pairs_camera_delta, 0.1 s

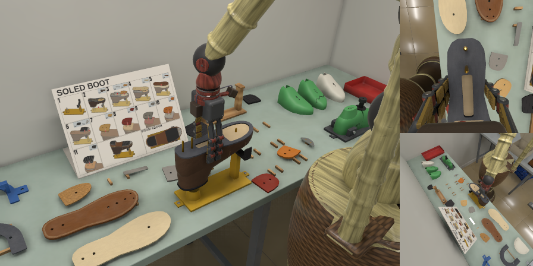R 17 45 1099, -2 83 56, -56 -47 68, 68. Base. Camera 835, 2 -83 -56

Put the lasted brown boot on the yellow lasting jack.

position x=-1 y=+6 z=+4 rotation rx=+0.0 ry=+0.1 rz=-0.1 grip=-9 | base forward=+0 left=+0 turn_left=+0.0
